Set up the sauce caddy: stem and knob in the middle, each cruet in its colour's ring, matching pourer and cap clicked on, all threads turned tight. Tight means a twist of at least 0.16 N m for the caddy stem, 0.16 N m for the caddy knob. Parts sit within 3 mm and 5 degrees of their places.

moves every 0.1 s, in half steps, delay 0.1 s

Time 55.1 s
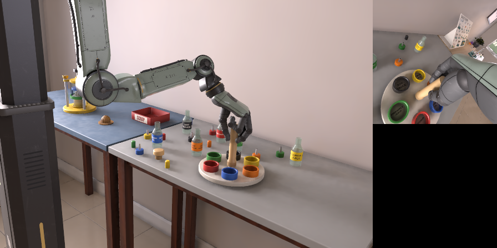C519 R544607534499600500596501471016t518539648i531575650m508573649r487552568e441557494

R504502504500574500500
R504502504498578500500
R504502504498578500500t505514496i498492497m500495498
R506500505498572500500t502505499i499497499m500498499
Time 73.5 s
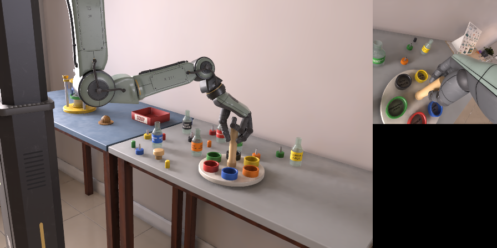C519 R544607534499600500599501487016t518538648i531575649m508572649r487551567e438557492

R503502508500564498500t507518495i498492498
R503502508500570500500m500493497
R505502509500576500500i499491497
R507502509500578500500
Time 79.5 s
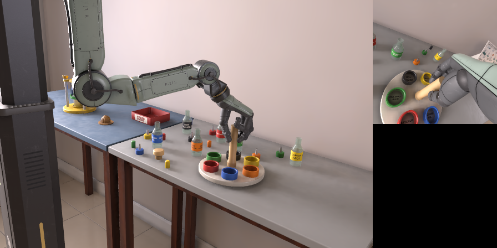C519 R545607534500600500597500524016t517538648i531574650m508572648r487552567e437557491

R499500510500554500500
R501500510500556500500t508520494i498490497
R501500508500560500500
R501500508500562500500
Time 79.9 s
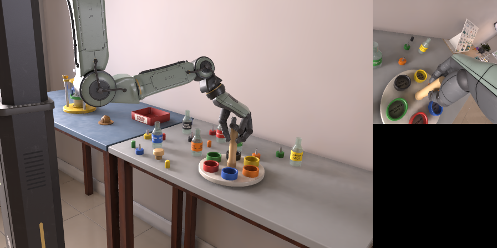C519 R545607534499600500598501481016t518538648i530574650m508572648r487552567e439557492

R503500508500566500500
R503500508500572500500
R503500508498576500500
R503500506498580500500t509519494m500491497
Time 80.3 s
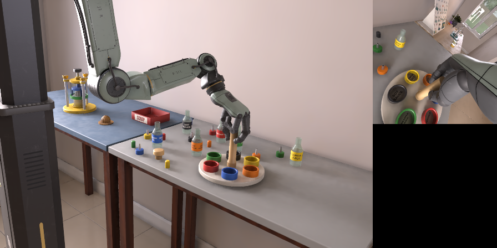C519 R545607535500600501576500435016t518539648i531574650m508574649r487552567e448557499

R504500504500576502500t504510497i499495498m500494498
R502500502500568502500t496499500i500501500m500498499
R498500500498550502500t494498500i500503501m500498499
R496500500498524500500t496498500i500503501
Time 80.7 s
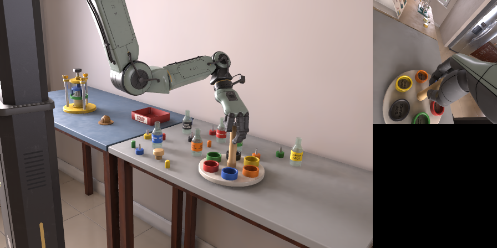C519 R546607535500600500533500406018t520538648i530573649m508578650r487552567e461553510

R496498502500506500500t498499500i500502500m500498499
R498498502t499499500i500502500m500499499
Rt500495500i500506500m500503499r500500501
Ri500506500m500504500r500498505
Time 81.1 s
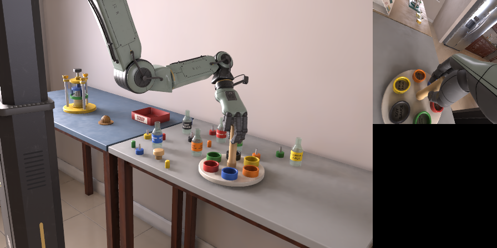C519 R545607535500600500527500404022t518536648i531577650m508578649r487552567e464552512

Rt501496500m500505500r500499506
R500488500500494500500i500501500m500502501r500499506
R500468498500482500500t501499501r500499506
R498446498500470500500r500498505
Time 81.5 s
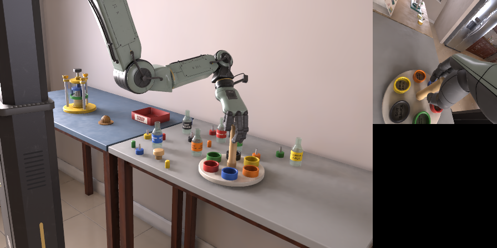C519 R545605535500600500531500405032t518532648i531582650m508582649r487550574e464552511

R498428500500460500500r500498504
R498430500500462500500
R494448499500474500500
R476466501500480500500t501497500i500503500m500503500
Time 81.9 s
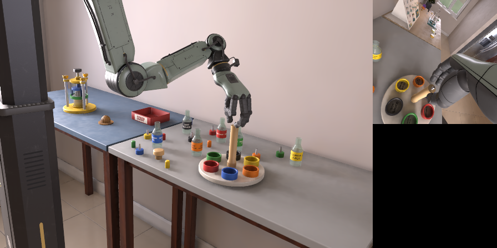C519 R545591535500600500555500416032t519531649i531582650m508582650r487548579e459554508

R443476506500480500500t501493500i500506500m500506500
R412488512500476500500t500491500i500509500m500509500
R393508522500474500500m500506500
R388530530500474500500
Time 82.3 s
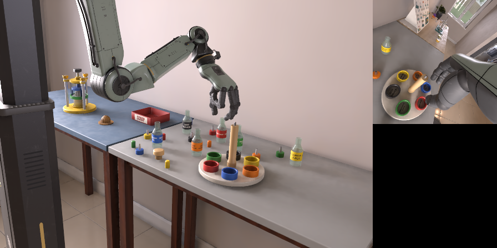C519 R530587537500600500568500427047t519524649i531589650m508590650r487548579e449556502

R393548536500476500500
R403562540500476502500
R407570540502474502500
R409574540502474502500
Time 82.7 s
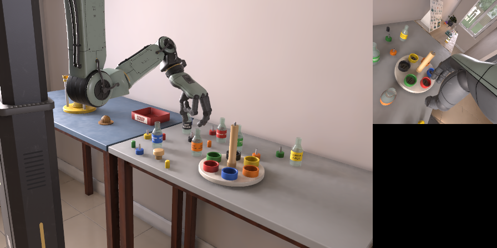C519 R508597545501600499581499442050t519522649i531591650m508591650r487548579e436557489

R411576540502474502500
R415578541502472502500
R419580539502470502500
R432574533502476504500
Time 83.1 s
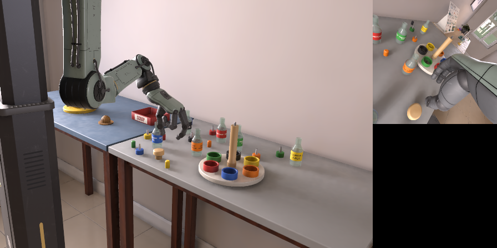C519 R488614554501600499592498460050t519522649i531591650m508591650r487548579e434556480

R451560521502484504500
R473538511502490502500
R489516505
hold
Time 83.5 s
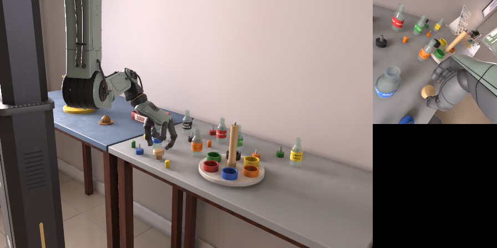C519 R479625558501600499596499471050t519522649i531591650m508591650r487548579e436556479

hold
hold
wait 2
R498500498
hold
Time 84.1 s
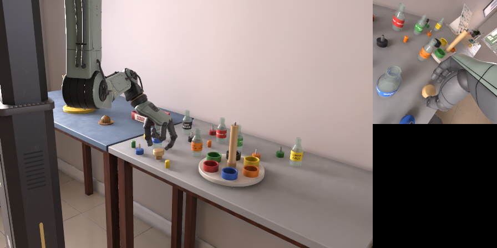C519 R479625558500600500596500471050t519522649i531591650m508591650r487548579e436556479

hold
hold
R500518500t501506500i500496500m500497500
R498532500t501508500i500495500m500495500
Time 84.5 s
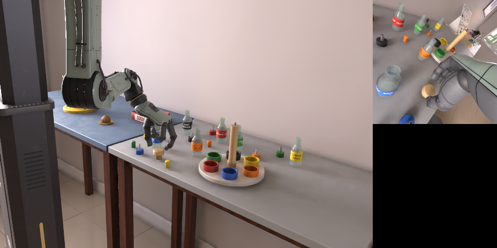C519 R479625558500600500596500471050t519522649i531591650m508591650r487548579e436556478

R498532500i500495500m500495500
R500524500t500505500i500495500m500495500
R500514500t500504500i500495500m500495500
Rt499501500i500495500m500499500
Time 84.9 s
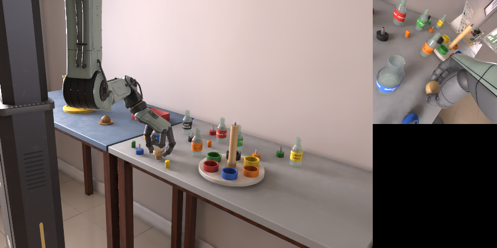C519 R479632558500600500596500471036t520530649i531584650m508585650r487548579e436556479

Rt500505499i500498500m500498500
Rt501516496i499494499m500494498r500501498
Rt503525492i499490497m500489496r500500496
Rt502520495i499491498m500491497
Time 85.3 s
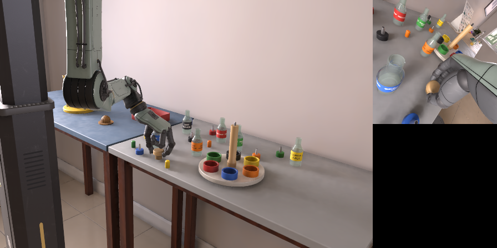C519 R479632558500600500596500471033t520531649i531583650m508584650r487549578e436556479

Rt502520495i499490498m499489497r500500497
Rr500500497
R500498500i498490497r500500497
R502486500r500501497
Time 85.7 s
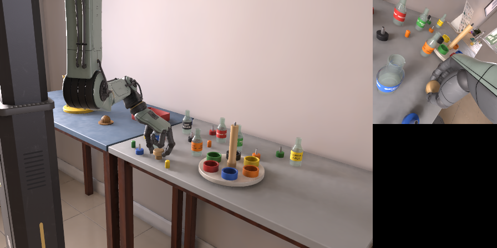C519 R479632558500600500596500471032t520532649i531582650m507583650r487548573e436556479

R504468502500496500500r500501497
R517450510500486498500
R532436518500476498500i499490498r500501497
R546424521500468498500t502522494i499489498m500489496
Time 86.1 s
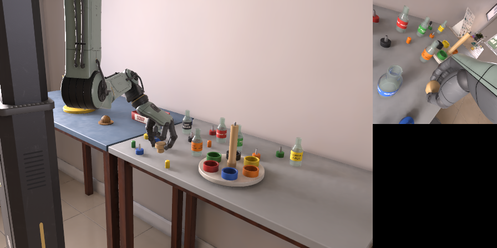C519 R481623559501600500598499478032t520532649i530582650m507583650r487549570e436556478

R554416522500460498500t502525493i499488497m500488496r500501498
R556418518500458498500t502527491i498487496m500486495r500502499
R555426512500458498500t502528491i498486496
R553434508500458498500
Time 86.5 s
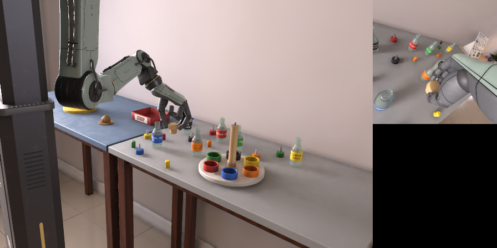C519 R493605564501600500600499508031t520532649i531582650m507583650r487551568e433556477

R550438504500458498500
R549444497500460498500
R549450491500460498500
R548456487500460498500
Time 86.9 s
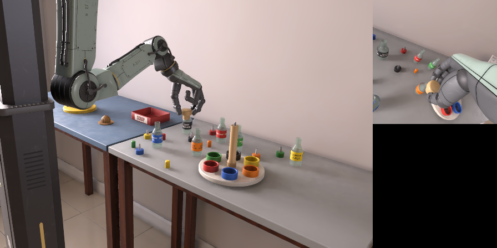C519 R504592564501600501592499539031t519532649i531582650m507583650r487552567e429556479

R548460485500460498500
R549464479500458498500
R547468473500458500500
R550472469500456500500
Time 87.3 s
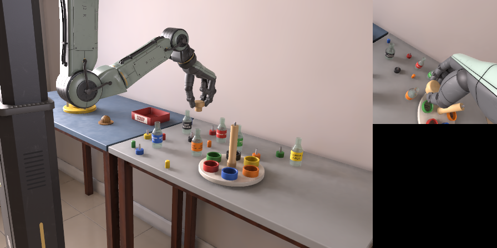C519 R515583560501600502575498566031t519532649i531582650m507583650r487552567e430557485

R550476467500454498500
R553480462500450500500
R555484456498446500500
R558492448498442500500
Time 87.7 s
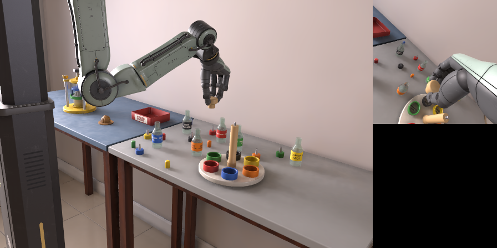C519 R527578552501600503546497589031t519532649i531582650m507583650r487552567e441557493

R561500444498436500500
R561508442500436500500
R557518444500438502500
R541522456498452502500
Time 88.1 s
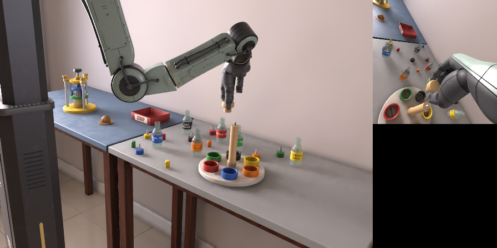C519 R540579539500600503500497600031t519532649i531582650m507583650r487552567e463554496

R525520473498470500500
R511514487498484498500
hold
hold
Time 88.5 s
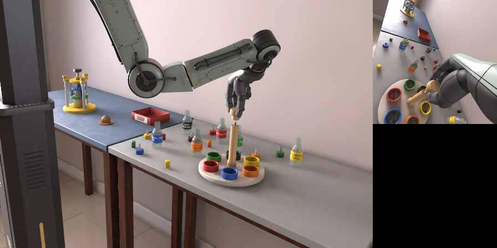C519 R545583534500600503479497598031t519532649i531582650m507583650r487552567e474550495

hold
R500506498
R498512498498502500500
R498516498
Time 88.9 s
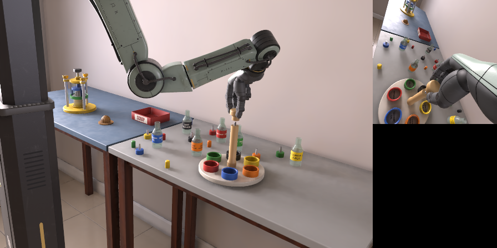C519 R545584534500600502479498598031t519532649i531582650m507583650r487552567e474551495

R498518500t502521494i499490497m500489496
R498518500t501507499i499496500m500496499
R500514500500504500500t500499500i500501500m500501500
R500508500500524500500
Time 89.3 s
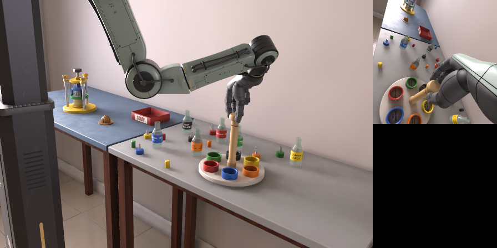C519 R545587534500600502480498598033t520531649i531582650m507583650r487552567e473551495

R498508500500548500500t500501500
R498504502500564500500i500499500m500499500
R496500502498574498500t501505499i499498500m501498499r500497512
R496500502498576498500t501510498i499496499m501496498r500497510
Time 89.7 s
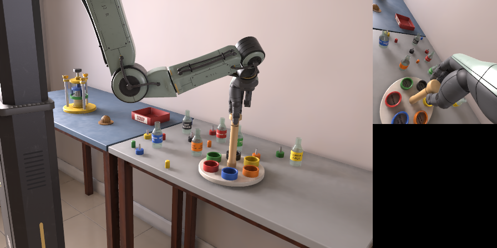C519 R544588534500600501519499598036t519529649i531584650m507585650r487552568e464554494

R498500502500576498500t501513497i499494499m500494498r500499503
R498500504500574498500m500493498
R498498502500570498500t502514497i499493499m500492498
R500498502500564498500r500501497
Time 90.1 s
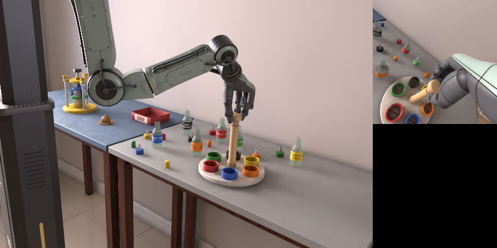C519 R544589534501600500569499573034t518531649i531583650m508585650r487550574e447557493

R500500502500562500500t503513497r500501497
R500500502500560500500t502511497i499494498m500493498r500501497
R498500504500558498500t502510498i499495499m500494499r500501497
R498500504498558498500r500501497
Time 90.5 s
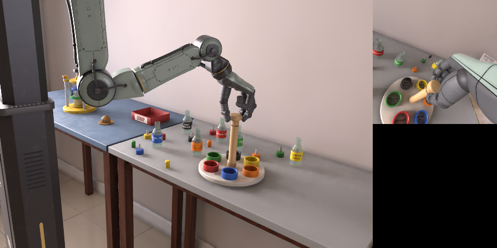C519 R544589534501600500594499533034t519531648i531583650m508585650r487551570e440557492

R500498504498560500500t502512498i499494499m500493498
R500500504500564500500
R500500504500566500500t502511498
R500500504498568502500t502509498i500495499m499494498
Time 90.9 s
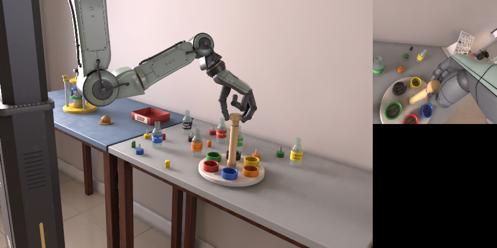C519 R544589535501600500599499486034t519531649i531584650m508585650r487552568e441557493

R500500504498570502500t502507499i500496499m499495499
R502500504500574502500t502506499
R502500504500576502500t501505499i499497499m500497499
R500500504498570502500t500502500i500499500m500499500
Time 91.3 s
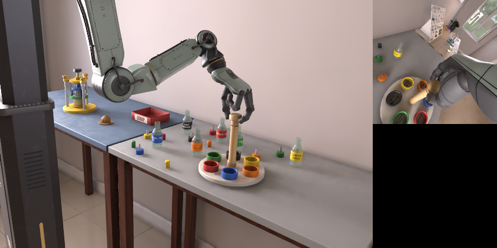C519 R545588535501600499577499437035t520531649i531584650m507586650r487552568e450556501

R500498502498554502500t499500500i500501500m501500500
R500496498502508502500t500499500m501500500
R498494496504460502500t500499500i500501500m500500499
R497496494502434500500t500499500m500501500
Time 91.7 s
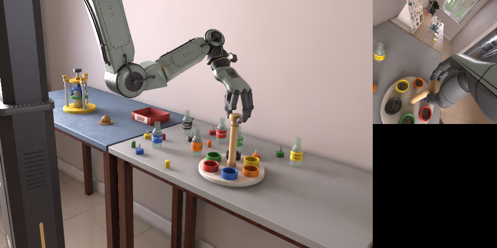C519 R545588535500600500562500422037t519530649i531585650m508587651r487552568e458554507

R498498496500424500500t500497500i500503500m499503500
R498500498500424500500t500491500i500506500m500506500r500499503
R500500502502426500500t500493500i499504500m500504500r500498507
R500500500502430498500m501501500r500497508
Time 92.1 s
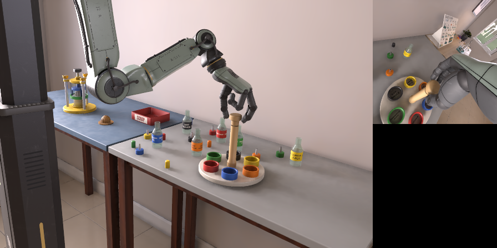C519 R544588534499600500594501467047t519524649i531590650m508591650r487551570e447557498

R500500498500434498500m500498500r500498507
R498500500500436500500r500499505
R500500500502438500500
R502500498502440500500
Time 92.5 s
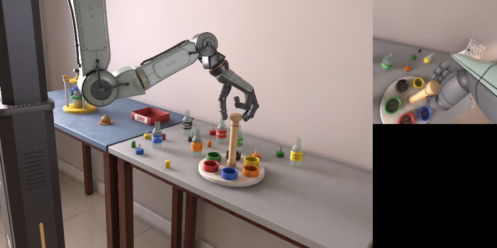C519 R544588534499600499598501518049t519522649i531590650m508590650r487548578e441557493

R502500498502440500500r500500501
R500500500502440500500
R500500500500438500500
R500500498500436500500
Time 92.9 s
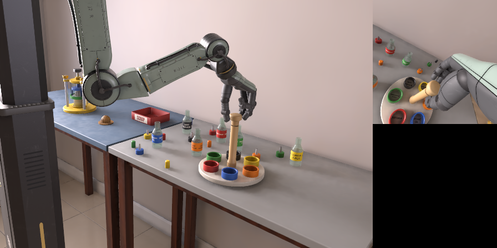C519 R544588534500600500580500560049t519522649i531590650m508590650r487548580e443557493

R500502498500432500500t500502500i500498500m500498500
R502500500500428500500t500506500i500495500m500494500
R502500500500424502500i500494500
R502500500500420502500t500505500i500494500m500494500
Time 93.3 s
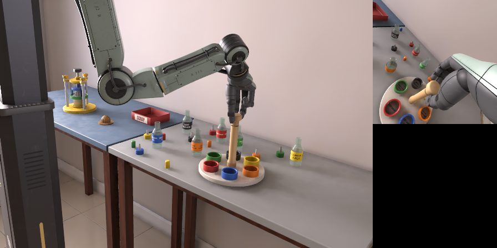C519 R545588534501600500538500593042t519525649i531587650m508586650r487548580e454556494

R502500500500420502500t500503499i500498499m500498499
R502498500500428502500t501510498i500496499m500495498r500501498
R500498500500440502500t502518496i499493498m500492497r500500496
R500500500500480502500t502524494i499489498m500490497
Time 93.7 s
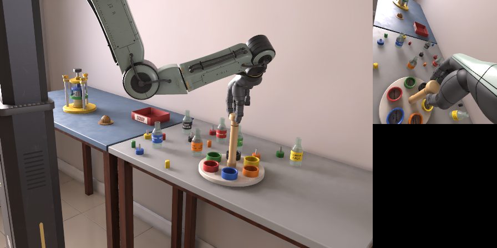C519 R545588534501600500482500598034t520529649i531583649m508582649r487549578e471552495

R498500502500530502500t501522494r500500496
R498502502498562500500t500521495m500490497r500500497
R498502502498576500500t500518495i499492498m500492497r500500497
R498502502500580500500t501515496i499494498m500494498r500501497
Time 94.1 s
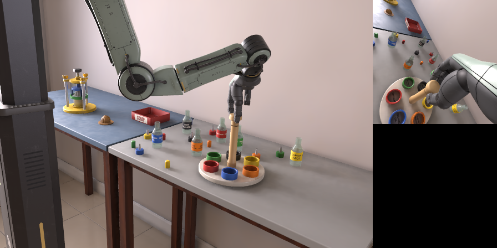C519 R545588534500600500507500600032t519530649i531581650m508581649r487548574e468553495

R500504502500580500500t502511498i499496499m500495499r500501497
R498504502500578500500t502510498i499497499m500496499r500501497
R498502502498574500500i499497500r500501497
R498504502498568500500t502510498
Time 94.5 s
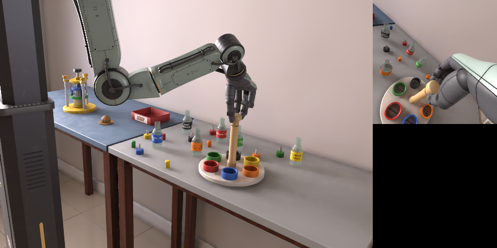C519 R545588534499600500561500579033t518529648i531581649m508582649r487550570e451556494

R500504502500564498500r500501498
R498504502500564498500
R498504502498562500500t503509498r500501499
R498504502498562500500m500496499
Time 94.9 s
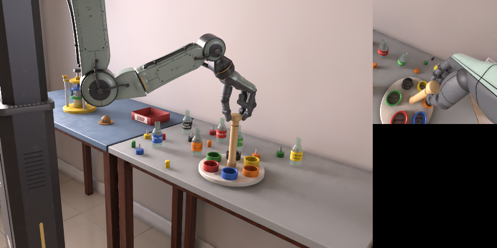C519 R545588534500600501591500541033t518529648i531582650m508582649r487551567e442557493

R498504502498564500500t503508499
R498504502498564500500t503509499m500495499
R500504502500564502500t502510499i499496499
R500504502500566502500
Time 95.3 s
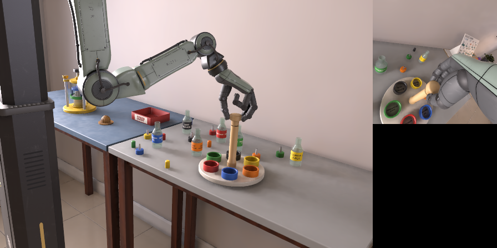C519 R545588534500600500600500494033t519530649i531582650m508582650r487551567e441557493

R500504502498570502500t502508498i499497499m500496499
R500504502498576502500t502506499i500497499
R500504502498580500500t502504499i500498499m500497499r500500501
R500504502498576500500t501502500i500499500m500499500
